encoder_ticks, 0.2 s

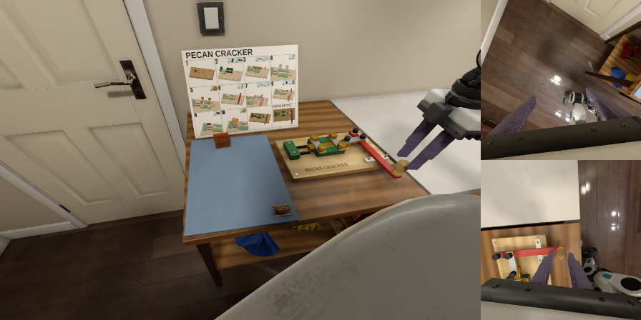R joints 91 117 -80 106 -88 101 -69, 211 -604 98, 0 0 -100, -84 53 0, 36. L joints 145 73 -122 118 113 -102 62, 347 349 190, 0 0 -100, 33 -94 0, 128. Torso joints 324. Base. Head -29 46. Camera 140 -40 444, 61 -34 -72, -49 -87 0
3085,3380,1138,3250,1050,3194,1263,36,3701,2882,656,3388,3329,889,2754,128,324,0,0,2048,1712,2570

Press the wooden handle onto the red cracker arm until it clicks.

3084,3379,1146,3249,1053,3201,1264,0,3701,2882,656,3388,3329,889,2754,128,324,0,0,2048,1713,2570
